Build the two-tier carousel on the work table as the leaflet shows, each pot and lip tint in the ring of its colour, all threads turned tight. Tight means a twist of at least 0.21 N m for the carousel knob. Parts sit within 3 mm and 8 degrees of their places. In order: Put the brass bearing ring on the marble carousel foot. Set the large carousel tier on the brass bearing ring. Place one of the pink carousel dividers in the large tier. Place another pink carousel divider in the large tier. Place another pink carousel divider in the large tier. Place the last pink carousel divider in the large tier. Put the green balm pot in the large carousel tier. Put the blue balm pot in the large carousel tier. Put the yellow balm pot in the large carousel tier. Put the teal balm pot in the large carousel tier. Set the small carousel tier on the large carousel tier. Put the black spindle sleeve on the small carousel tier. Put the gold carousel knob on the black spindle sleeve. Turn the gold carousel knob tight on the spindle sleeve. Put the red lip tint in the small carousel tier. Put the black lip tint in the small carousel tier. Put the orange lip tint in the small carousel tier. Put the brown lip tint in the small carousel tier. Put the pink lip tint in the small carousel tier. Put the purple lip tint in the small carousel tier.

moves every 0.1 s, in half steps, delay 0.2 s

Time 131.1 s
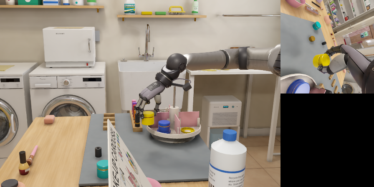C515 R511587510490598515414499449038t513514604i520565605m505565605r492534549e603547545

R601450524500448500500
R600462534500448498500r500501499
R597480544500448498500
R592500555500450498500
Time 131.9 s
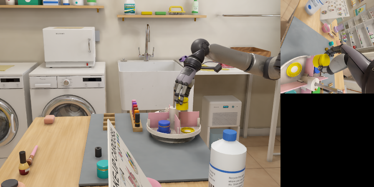C515 R542584523483598508455499411038t513514604i520565605m505565605r492536546e628556542

R518592518500488498500
R509574509
R504546502
hold
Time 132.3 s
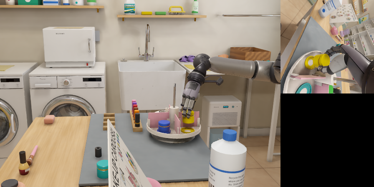C515 R545597527484598506461499408038t513514604i520565605m505565605r492536546e632559541

hold
hold
hold
hold
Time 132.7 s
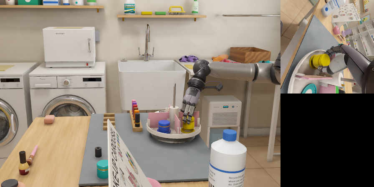C515 R546600527484598506461499408038t513514604i520565605m505565605r492536546e633559540

R498500498500500502500e502510496
R498502498503500506500
R498506498505500508500
R500510498
R500512496
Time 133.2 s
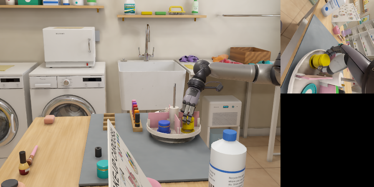C515 R545601527482598507461499408038t513514604i520565605m505565605r492536546e633560540

R500514496
R500514498e500494502
R500512498e500492504
Re500492504
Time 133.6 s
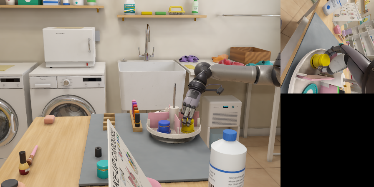C515 R545603527480598508461500408038t513514604i520565605m505565605r492536546e634561539

hold
hold
hold
hold
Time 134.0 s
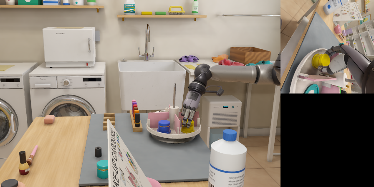C515 R546604527480598508461500408039t513514604i520565605m505565605r492536546e634560540

R500498498t501509499i500497500m500495499
Rt500503500i500499500m500498500
R500496498t500499500i500501500m500501500
R500494498t500498500i500502500m500502500
R500486498t500497500i500503500m500503500
R500476498t500496500i500504500m500504500
R500462496t500494500i500505500m500505500r500499504
R500452496
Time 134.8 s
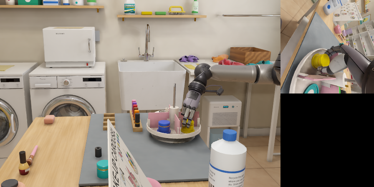C515 R546602527480598508461500408044t513512605i520568605m505568605r492536546e634559540

R500452498t500497500i500502500m500502500r500499504
R500460498r500499505
R498472498r500499505
hold
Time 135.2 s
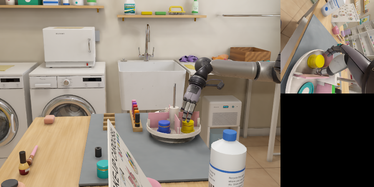C515 R546596527480598508461500408053t513507605i520572605m505572605r492534551e634557541

hold
R500498498
hold
hold
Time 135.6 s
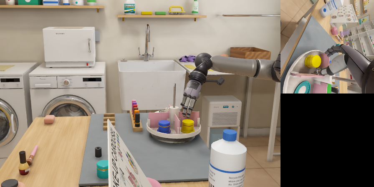C515 R545593527480598508461500408053t513506605i520572605m505572605r492534555e634557541

Re500490502
Re503466508
Re503438514
Re502420516
Re497416514
Re491414511
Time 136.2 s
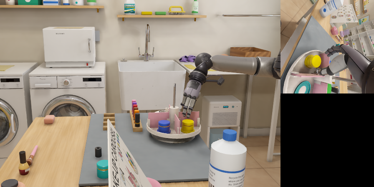C515 R546593527480598508461500408053t513506605i520572605m505572605r492534555e634549543

hold
Re486420503
Re482418502
Re480416500
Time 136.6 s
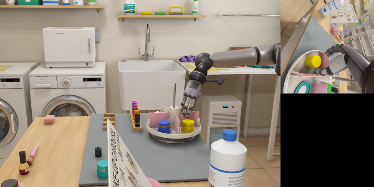C515 R545593527480598508461500408053t513506605i520572605m505572605r492534555e633537544

Re482440498
hold
hold
hold
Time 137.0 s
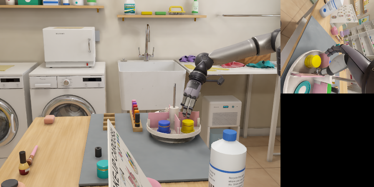C515 R546593527480598508461500408053t513506605i520572605m505572605r492534555e630526544

hold
hold
R491490489500502498500t500498500i500503500m500503500
R480482478500504498500
R457478458497508494500
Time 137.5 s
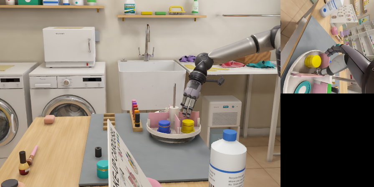C515 R545593527480598508461500408053t513506605i520572605m505572605r492534555e630526544

R437478440495512492500
R417484422495516488500
R406490411493520487500
R400494404493522487500
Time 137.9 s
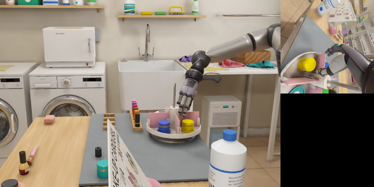C515 R539590521484598507457500410058t513505605i520575605m505575605r492534555e621524545

R397498400493522487500
R397500400491522489500
R397504400491522489500
R397506402491522489500
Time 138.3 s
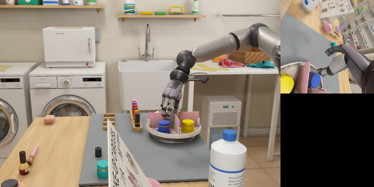C515 R523589506493600505447501415058t513505605i520575605m505575605r492534555e602526545

R399508402491522489500
R399510402489522489500
R399510402489522489500
R399512404489522489500
